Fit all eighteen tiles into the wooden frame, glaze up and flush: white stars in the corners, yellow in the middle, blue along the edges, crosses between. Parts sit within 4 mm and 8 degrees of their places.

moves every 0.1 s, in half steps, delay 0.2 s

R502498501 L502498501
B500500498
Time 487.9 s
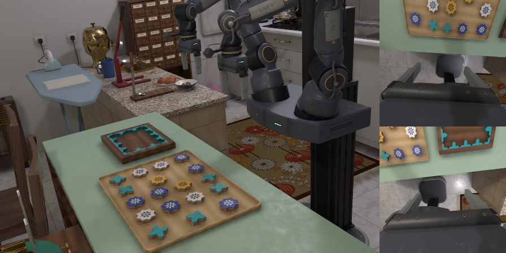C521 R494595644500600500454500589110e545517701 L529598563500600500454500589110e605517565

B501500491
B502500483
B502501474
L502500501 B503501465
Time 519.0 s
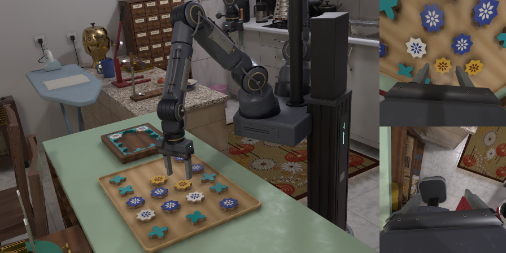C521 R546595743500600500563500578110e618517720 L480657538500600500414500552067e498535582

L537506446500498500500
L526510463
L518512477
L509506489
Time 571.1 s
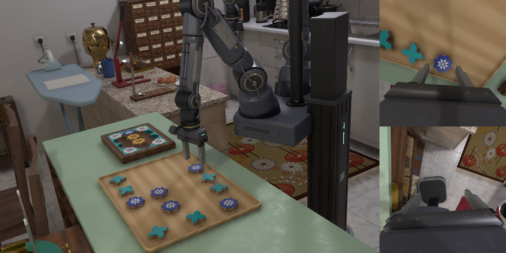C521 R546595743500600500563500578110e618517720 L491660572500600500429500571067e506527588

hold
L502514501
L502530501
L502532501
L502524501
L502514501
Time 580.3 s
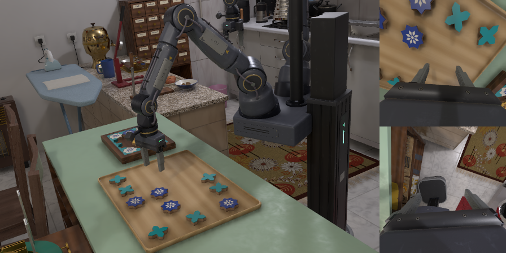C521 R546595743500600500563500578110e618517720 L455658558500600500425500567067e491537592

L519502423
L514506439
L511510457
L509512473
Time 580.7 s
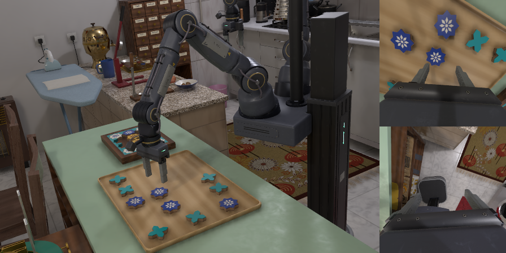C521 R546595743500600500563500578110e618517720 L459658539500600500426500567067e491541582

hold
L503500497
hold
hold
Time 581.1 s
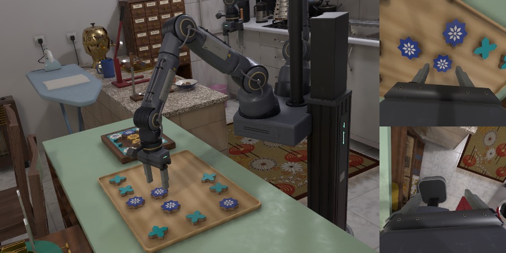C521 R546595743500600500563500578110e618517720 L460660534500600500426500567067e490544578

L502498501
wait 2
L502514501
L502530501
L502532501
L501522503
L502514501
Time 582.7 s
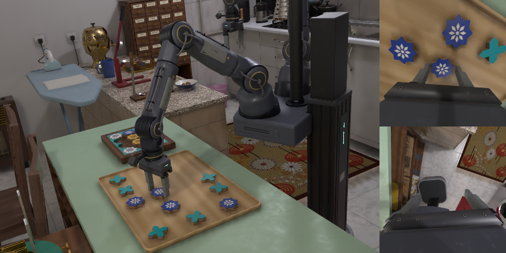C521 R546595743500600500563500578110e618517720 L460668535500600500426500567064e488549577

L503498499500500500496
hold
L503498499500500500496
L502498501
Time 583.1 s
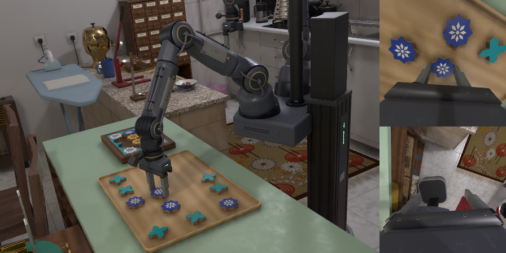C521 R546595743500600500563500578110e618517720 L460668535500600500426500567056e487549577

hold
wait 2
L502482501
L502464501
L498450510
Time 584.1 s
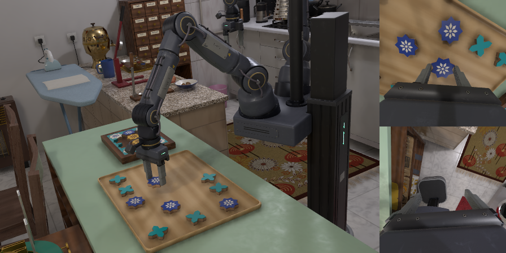C521 R546595743500600500563500578110e618517720 L459659537500600500426500567056e491543580

L457496595
L457498593500498500500
L457498593
L457498595
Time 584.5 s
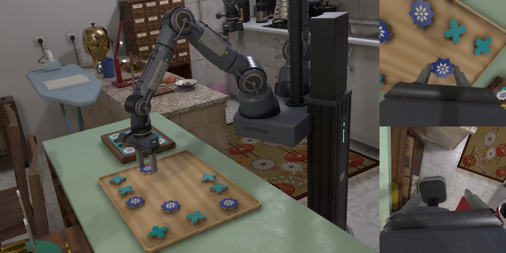C521 R546595743500600500563500578110e618517720 L449656558500600500425500566056e489539591

L457498595
L457498593500498500500
L457498595
L457498595502498501500
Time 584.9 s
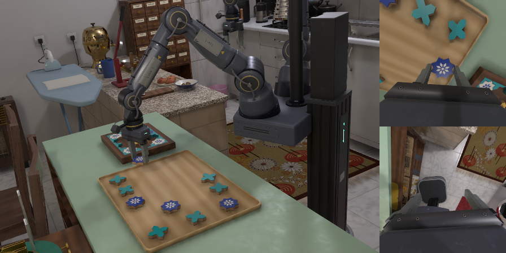C521 R546595743500600500563500578110e618517720 L439656579500600500425500566056e486539602

L457498593
L457498595
L457498595499498502500
L457498595
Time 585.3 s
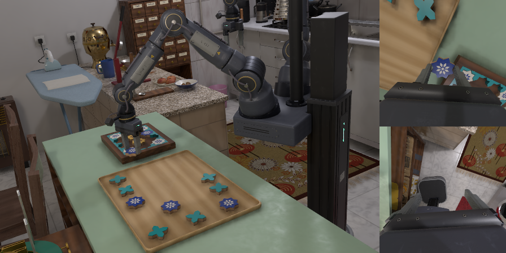C521 R546595743500600500563500578110e618517720 L429656599500600500424500565056e483542613

L458498591
L457498595
L457498595502498501500
L459498589
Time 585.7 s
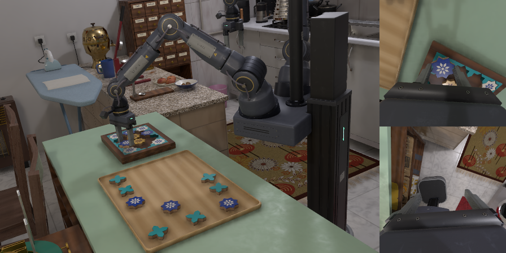C521 R546595743500600500563500578110e618517720 L420656620500600500423500564056e481547625

L463500580500498500500
L470502568
L475506555
L482510538
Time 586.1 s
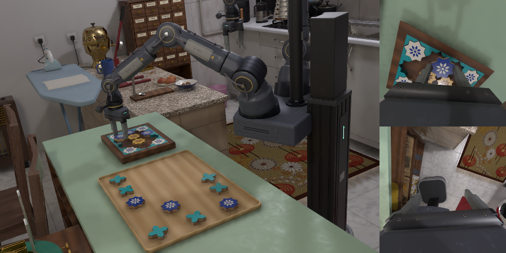C521 R546595743500600500563500578110e618517720 L412656637500600500422500563056e478555635

L491512522
L498508510
hold
hold
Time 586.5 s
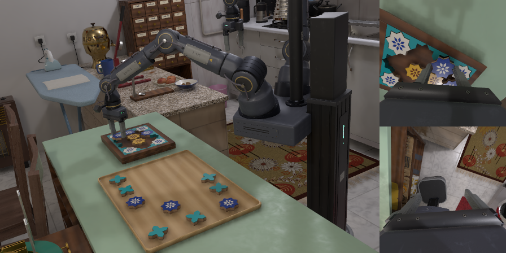C521 R546595743500600500563500578110e618517720 L407659646500600500422500563056e476562639

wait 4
L502504501
L501512503
L502516501
L502516501
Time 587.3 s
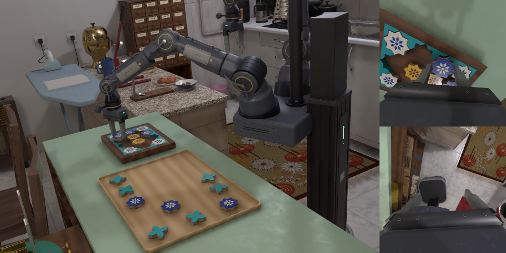C521 R546595743500600500563500578110e618517720 L407660647500600500422500563056e476563639

L502512501
L500506500500500500510
L501502498500500500507
hold
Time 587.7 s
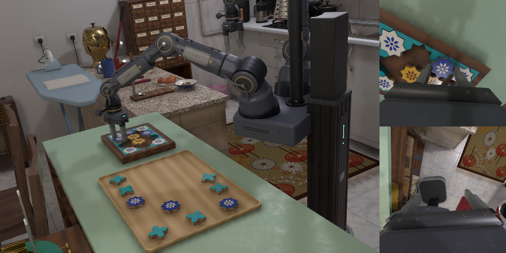C521 R546595743500600500563500578110e618517720 L407664647500600500422500563056e475565639

hold
hold
hold
hold
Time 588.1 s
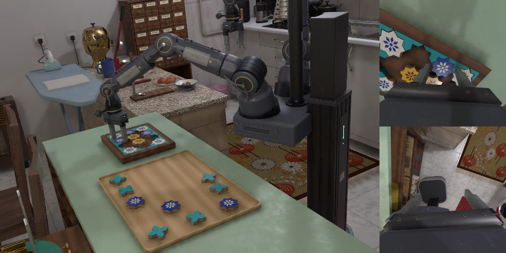C521 R546595743500600500563500578110e618517720 L407664647500600500422500563063e474565639

hold
L503482499
L505468493500500500504
L510468470499502502500
L518476445500504500500
L522486425500506500500
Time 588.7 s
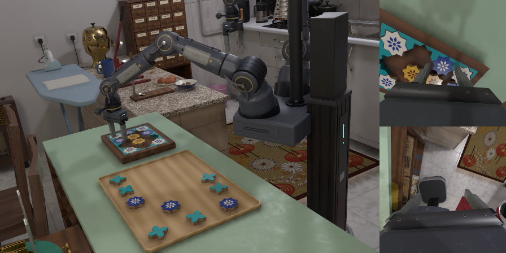C521 R546595743500600500563500578110e618517720 L407661646500600500422500563063e475563639

L527492409500508500500
L530496402500510500500
L530498402500510500500e505476457
L530500402500508500500
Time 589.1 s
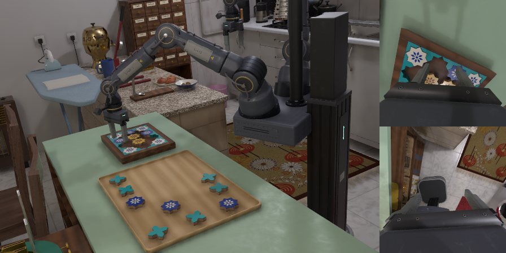C521 R546595743500600500563500578110e618517720 L412658631500600500425500566067e477555631

L530498402500508500500
L529496399500508500500
L529498397500510500500
L530498400500510500500
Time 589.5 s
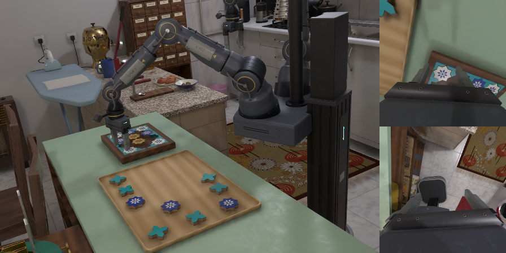C521 R546595743500600500563500578110e618517720 L418658609500600500430500571067e478550620

L530498400498508499500
L530498402498508499500
L530498400500508500500
L530498402500508500500
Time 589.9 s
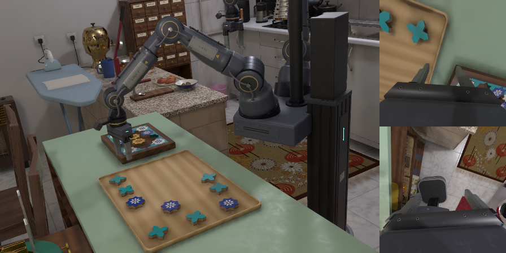C521 R546595743500600500563500578110e618517720 L424657587500600500435500576067e479547608

L530498402500508500500
L530498402500510500500
L531498398500510500500
L531498398500508500500
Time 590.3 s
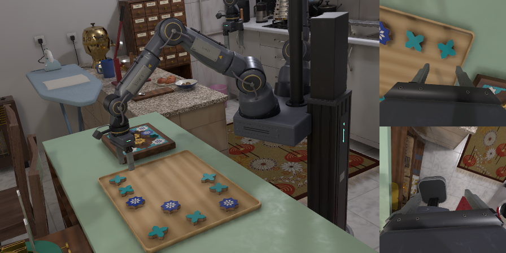C521 R546595743500600500563500578110e618517720 L430658565500600500440500580067e481548596

L530498400500508500500
L530498406499508502500
L528500412499508502500
L524502426500508500500
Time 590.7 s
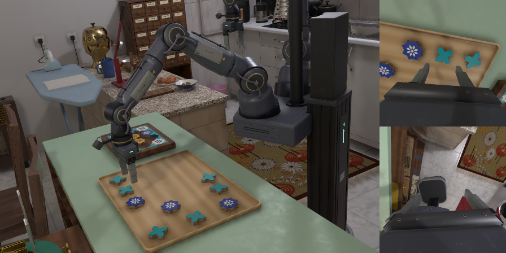C521 R546595743500600500563500578110e618517720 L436657543500600500446500584067e483551584

L521504439
L514508460498502499500
L510512476
L505508487499500502500
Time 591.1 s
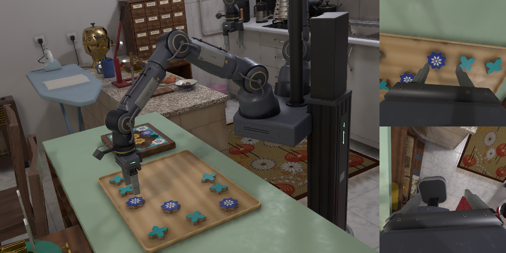C521 R546595743500600500563500578110e618517720 L441658526500600501450500587067e484556574

hold
hold
hold
hold
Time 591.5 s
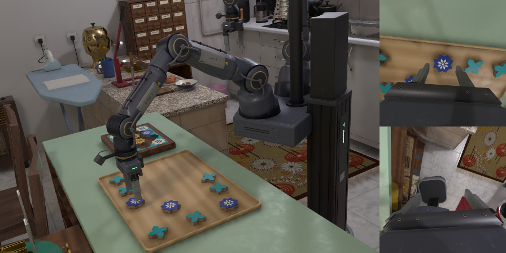C521 R546595743500600500563500578110e618517720 L442660523500600500451500587067e484558572

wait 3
L504514502
L503528503
L503530503
L502522501
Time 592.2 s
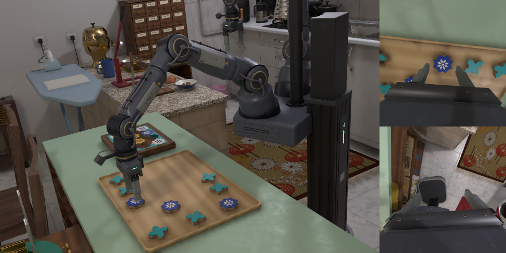C521 R546595743500600500563500578110e618517720 L442662523500600500450500587067e484558572

L503514499
L503506499
hold
hold
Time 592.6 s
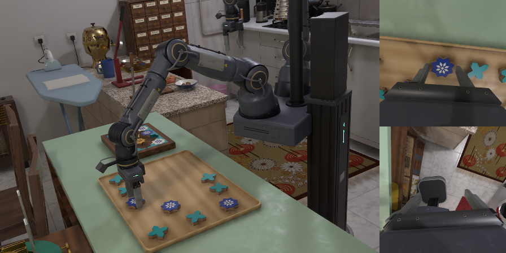C521 R546595743500600500563500578110e618517720 L442667523500600500450500587067e482562571

L502498501500500500496
hold
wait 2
L502498501500500500496
hold
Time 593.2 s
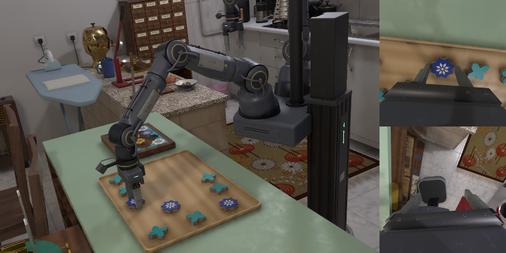C521 R546595743500600500563500578110e618517720 L442668523500600500450500587063e482562571

L502498501500500500496
hold
L504498500500500500496
hold
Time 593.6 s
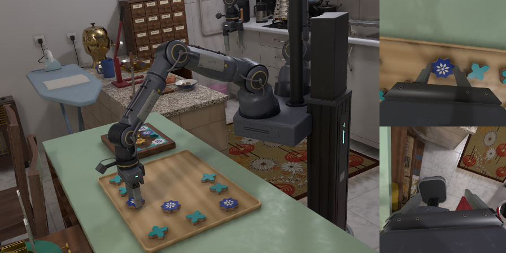C521 R546595743500600500563500578110e618517720 L442668523500600500450500587056e482562571

hold
L502498501
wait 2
L502482501
L503464503
L504448512499498502500
L502446527500496500500
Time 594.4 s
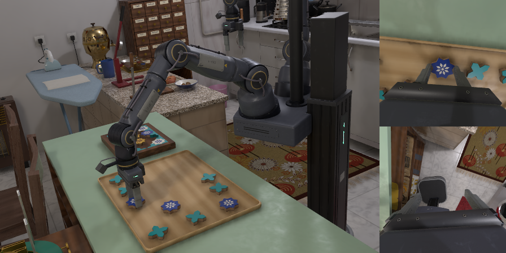C521 R546595743500600500563500578110e618517720 L442667523500600500450500587056e482562571

L501460555500494500500
L502476585500492500500
L502488600500492500500
L501494607500490500500
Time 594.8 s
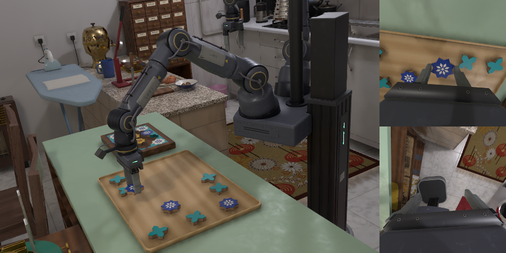C521 R546595743500600500563500578110e618517720 L442657530500600500448500585056e485552577

L505498604500490500500
L505498604500492500500
L503498603501492498500
L501498607503492499500
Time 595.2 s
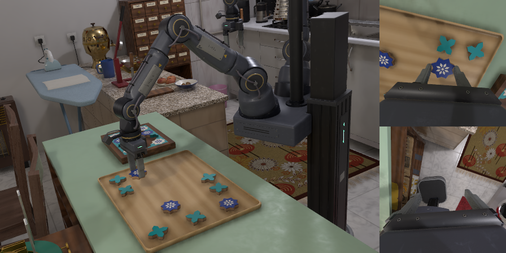C521 R546595743500600500563500578110e618517720 L442656552500600499442500582056e487543588

L502498605502490501500e502482557
L503498603500490500500e503484560
L502498609500492500500
L503498603500492500500
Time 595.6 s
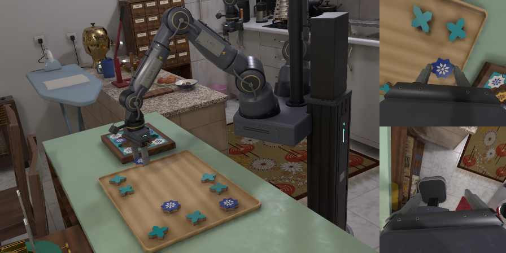C521 R546595743500600500563500578110e618517720 L442656575500600500437500577056e488538600

L503498603500492500500
L501498602500492500500
L502498605502492501500
L503498607502490501500
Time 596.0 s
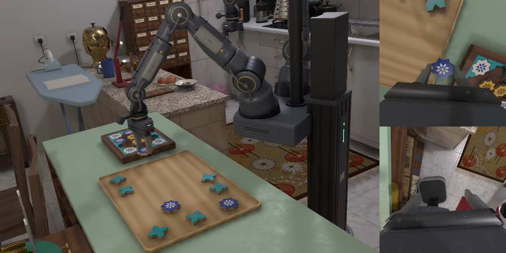C521 R546595743500600500563500578110e618517720 L442656598500600500432500573056e489536612

L504498606500490500500
L503498603500492500500
L501500598502492501500
L501500591502492501500
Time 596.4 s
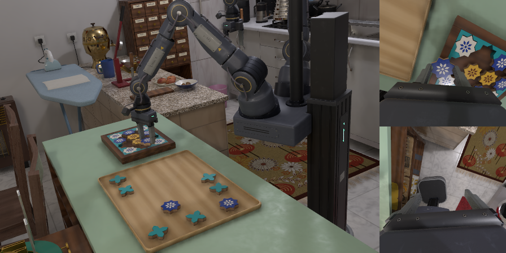C521 R546595743500600500563500578110e618517720 L443656621500600500427500568056e491535625

L502502579500492500500
L500506563
L502510542
L502512527
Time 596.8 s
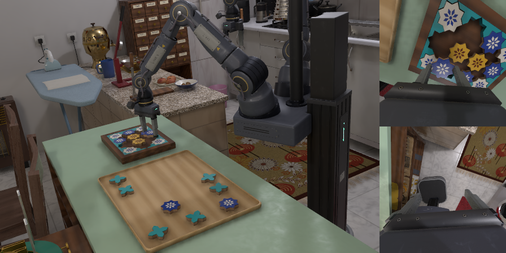C521 R546595743500600500563500578110e618517720 L443656641500600500423500563056e493537638

L502508512
hold
hold
hold
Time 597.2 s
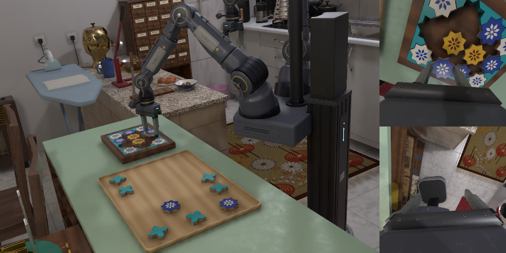C521 R546595743500600500563500578110e618517720 L443659648500600500422500563056e493540642

L501498498500498500500
hold
hold
hold
L503506497
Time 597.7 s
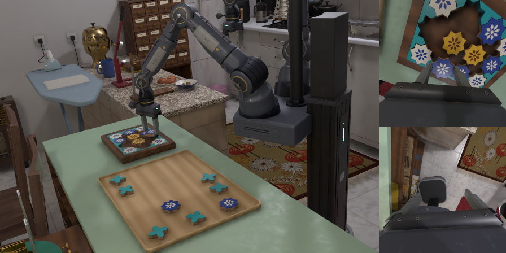C521 R546595743500600500563500578110e618517720 L443659648500600500422500562056e493540642

L503514497500498500500
L502518496
L501518498
L500514500
L502508501500500500510
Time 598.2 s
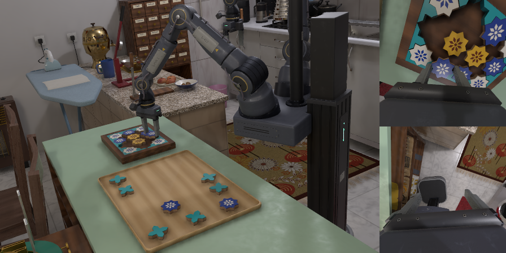C521 R546595743500600500563500578110e618517720 L443662648500600500421500562056e492541642

L503502499500500500507
hold
hold
hold
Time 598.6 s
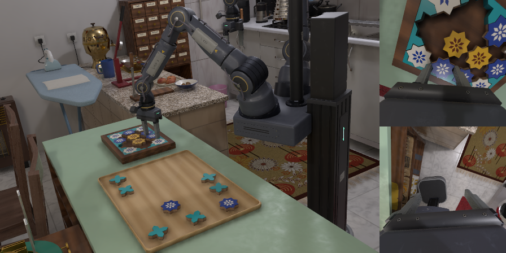C521 R546595743500600500563500578110e618517720 L443664648500600500421500562056e490543643

hold
hold
hold
hold
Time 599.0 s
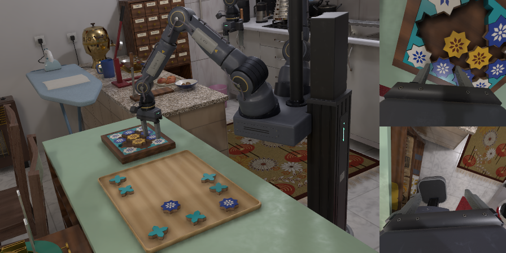C521 R546595743500600500563500578110e618517720 L443664648500600500421500562063e490543643

hold
L502482496
L503468488500500500504
L510468465500498500500
L514476439
L518486414500496500500
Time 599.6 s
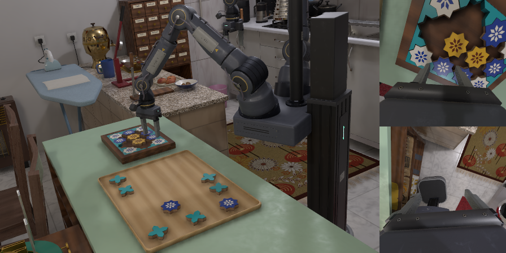C521 R546595743500600500563500578110e618517720 L443661647500600500421500562063e492541642

L522494401500494500500
L525498391500494500500
L525498391500494500500
L524500391500492500500
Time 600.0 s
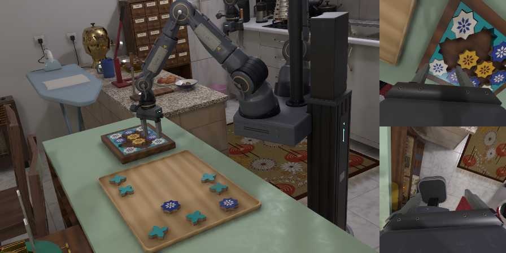C521 R546595743500600500563500578110e618517720 L447657630500600500419500559067e493535631

L524500391500494500500
L524498389500494500500
L525498391500494500500
L525498391500494500500
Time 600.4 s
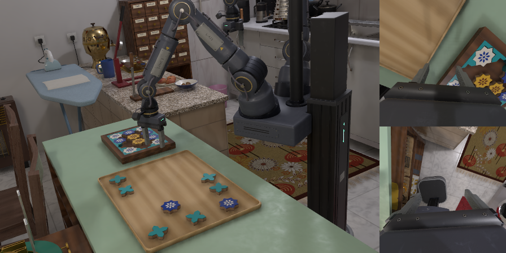C521 R546595743500600500563500578110e618517720 L451658606500600500417500555067e492533617

L525498391498494499500
L524498395498494499500
L525498391500494500500
L524498391500494500500
